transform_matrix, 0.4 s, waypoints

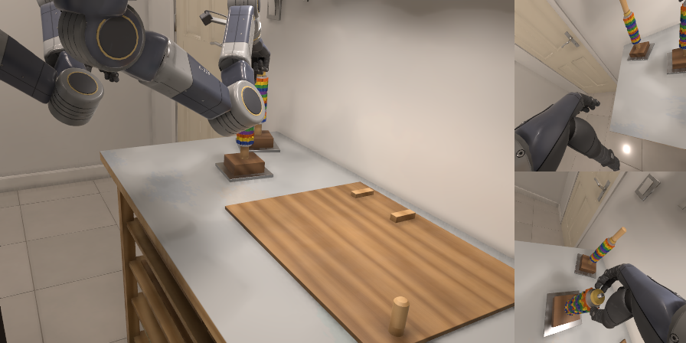R 638 -204 252, -1 -1 -100, 98 19 -1, 34, tips 14 23 124, 24 72 125, 6 72 125, -10 40 62, -21 40 56. L 489 163 240, 0 0 -100, -100 0 0, 96, tips 15 12 123, 21 -106 124, 4 -106 125, -13 -107 122, -28 -104 102. Base. Camera -504 -727 501, 86 36 -37, 40 -91 5
right matrix: -0.186 0.983 -0.006 0.638 0.983 0.186 -0.010 -0.204 -0.008 -0.008 -1.000 0.252; gripper: 0.034; thumb: 0.014 0.023 0.124; index: 0.024 0.072 0.125; middle: 0.006 0.072 0.125; ring: -0.010 0.040 0.062; little: -0.021 0.040 0.056
left matrix: 0.000 -1.000 -0.002 0.489 -1.000 0.000 0.002 0.163 -0.002 0.002 -1.000 0.240; gripper: 0.096; thumb: 0.015 0.012 0.123; index: 0.021 -0.106 0.124; middle: 0.004 -0.106 0.125; ring: -0.013 -0.107 0.122; little: -0.028 -0.104 0.102
base: 0.000 0.000 0.000

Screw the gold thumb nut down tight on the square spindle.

right matrix: -0.800 0.599 0.005 0.639 0.599 0.800 0.000 -0.204 -0.004 0.003 -1.000 0.252; gripper: 0.024; thumb: 0.015 0.029 0.124; index: 0.023 0.067 0.125; middle: 0.006 0.067 0.125; ring: -0.010 0.040 0.066; little: -0.021 0.039 0.060
left matrix: 0.000 -1.000 -0.002 0.489 -1.000 0.000 0.001 0.163 -0.001 0.002 -1.000 0.240
